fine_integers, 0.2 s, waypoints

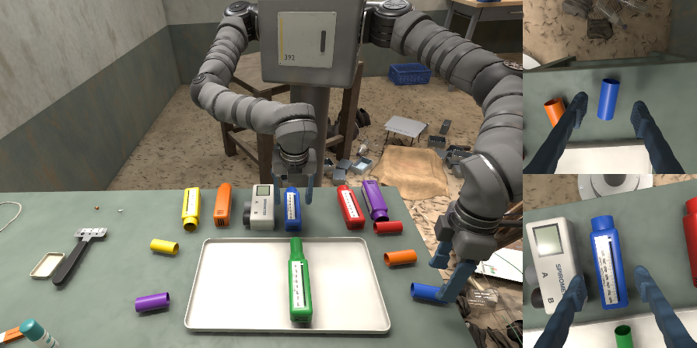R 500 71 80, -20 -7 -98, -30 95 0, 65. L 639 415 74, 0 0 -100, 100 8 0, 59. Camera 1073 225 609, -74 -31 -60, -35 94 -6
49958,7085,8043,4514,-28939,545,6538,63911,41484,7430,21270,23108,91,5944

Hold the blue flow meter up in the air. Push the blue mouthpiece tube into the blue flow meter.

49981,7061,7913,4485,-28975,542,6538,63901,41493,7435,21272,23103,89,5944
